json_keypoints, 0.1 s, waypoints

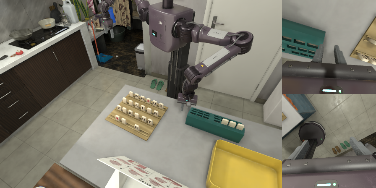R 353 -370 390, 0 0 -100, 0 -100 0, 110. L 257 455 135, 0 0 -100, 65 -76 0, 28. Base. Camera 825 894 943, -36 -63 -69, -83 55 -6
{"right": {"points": [353.6, -369.6, 509.9, 353.5, -304.6, 389.9, 353.4, -434.6, 389.9]}, "left": {"points": [257.4, 454.6, 255.5, 272.6, 436.6, 135.4, 241.6, 472.9, 135.6]}, "base": [0.0, 0.0, 0.000]}

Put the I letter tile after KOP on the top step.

{"right": {"points": [353.4, -369.8, 509.9, 353.3, -304.7, 389.9, 353.2, -434.7, 389.8]}, "left": {"points": [313.8, 373.4, 238.6, 316.2, 348.9, 118.8, 311.4, 396.5, 118.5]}, "base": [0.0, -0.2, 0.000]}
